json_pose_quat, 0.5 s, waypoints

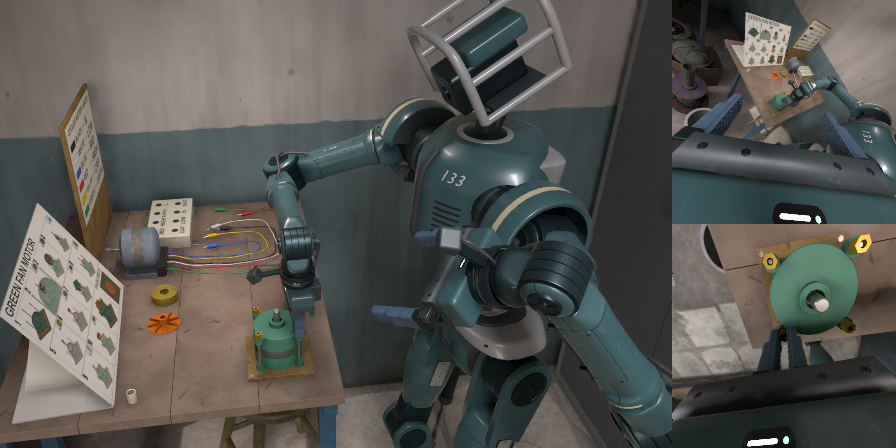R 375 -63 107, 1 0 -100, -11 -99 0, 11. L 346 343 505, 39 -81 -43, -72 -56 40, 110. Base. Camera 653 940 973, -29 -81 -51, -94 34 0
{"right": {"position": [0.375, -0.063, 0.107], "rotation": [0.001, 0.998, -0.057, 0.005], "gripper": 0.011}, "left": {"position": [0.346, 0.343, 0.505], "rotation": [0.380, 0.800, -0.273, 0.376], "gripper": 0.110}, "base": [0.000, 0.000, 0.000]}

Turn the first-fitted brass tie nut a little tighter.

{"right": {"position": [0.375, -0.062, 0.108], "rotation": [-0.002, 0.981, -0.193, 0.004], "gripper": 0.007}}
